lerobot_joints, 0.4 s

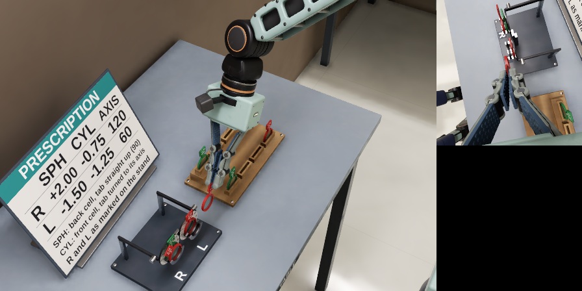R joints 15 34 17 102 24 48 -107, 525 107 163, 0 45 -89, 100 -2 -1, 2. Torso joints 442. Base. Camera 139 723 1044, 35 -58 -74, -86 -51 -2
{"j1.pos": 15.1, "j2.pos": 34.3, "j3.pos": 16.7, "j4.pos": 102.3, "j5.pos": 24.0, "j6.pos": 47.5, "j7.pos": -106.9, "grip.pos": 1, "t1.pos": 441.5, "forward.pos": 0.0, "left.pos": 0.0, "turn_left.pos": 0.0}

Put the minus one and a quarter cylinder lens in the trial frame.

{"j1.pos": 14.8, "j2.pos": 38.2, "j3.pos": 19.4, "j4.pos": 101.8, "j5.pos": 26.9, "j6.pos": 44.2, "j7.pos": -108.3, "grip.pos": 0, "t1.pos": 441.5, "forward.pos": 0.0, "left.pos": 0.0, "turn_left.pos": 0.0}
